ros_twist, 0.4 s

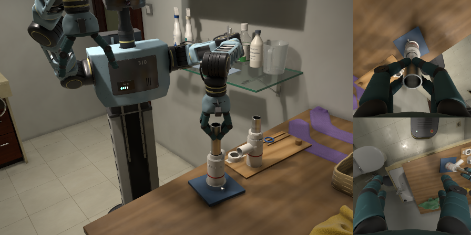R 504 -200 467, 0 0 -100, 0 100 0, 112, tips 19 -66 131, 19 66 131, -19 66 131, -19 -66 131. L 561 137 215, -3 1 -100, -40 -92 0, 0, tips 19 7 130, 19 -9 130, -19 -12 131, -19 12 131. Base. Camera 1313 -256 680, -85 30 -43, 36 93 -6

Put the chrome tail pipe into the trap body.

right_twist: {linear: {x: 0.000, y: 0.000, z: 0.000}, angular: {x: 0.00, y: 0.00, z: 0.00}}
right_gripper: {position: 0.112}
right_thumb: {thumb_x: 0.000, thumb_y: 0.000, thumb_z: 0.000}
right_index: {index_x: 0.000, index_y: 0.000, index_z: 0.000}
right_middle: {middle_x: 0.000, middle_y: 0.000, middle_z: 0.000}
right_ring: {ring_x: 0.000, ring_y: 0.000, ring_z: 0.000}
left_twist: {linear: {x: 0.000, y: 0.001, z: -0.024}, angular: {x: 0.00, y: 0.00, z: 0.00}}
left_gripper: {position: 0.000}
left_thumb: {thumb_x: 0.000, thumb_y: 0.000, thumb_z: 0.000}
left_index: {index_x: 0.000, index_y: 0.000, index_z: 0.000}
left_middle: {middle_x: 0.000, middle_y: 0.000, middle_z: 0.000}
left_ring: {ring_x: 0.000, ring_y: 0.000, ring_z: 0.000}
cmd_vel: {linear: {x: 0.000, y: 0.000}, angular: {z: 0.000}}
